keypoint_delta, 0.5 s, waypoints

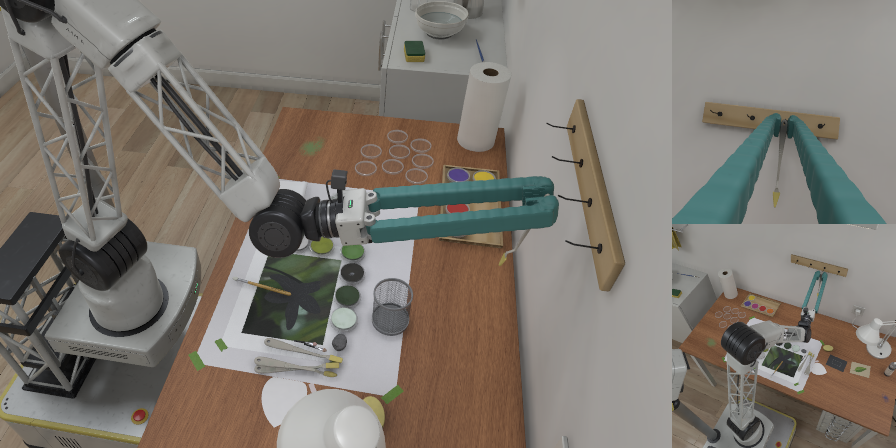R 305 572 606, 97 -20 -9, -10 0 -100, 14. Camera 1013, 0 71 70, 100 0 0

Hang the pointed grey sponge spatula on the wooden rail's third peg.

R506485498499499496500499505
